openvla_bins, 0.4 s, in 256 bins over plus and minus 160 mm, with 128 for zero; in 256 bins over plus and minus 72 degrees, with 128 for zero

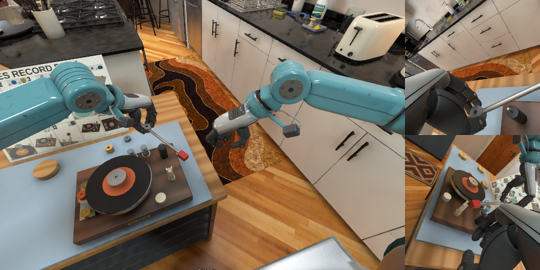R 65 33 489, 0 66 75, -100 -3 4, 10, tips 18 29 106, 18 65 107, 6 43 75. L -167 -24 526, -2 65 76, -41 69 -60, 14, tips 16 -34 123, 23 -63 125, 6 -62 124. Base. Head -18 49. Camera 561, 0 -66 -75

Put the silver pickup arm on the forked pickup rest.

128 128 128 128 128 128 26 128 128 128 128 128 128 128 128 128 145 137 128 128 148 150 1 128 128 128 128 128 128 128 128 128 128 128 128 128 128
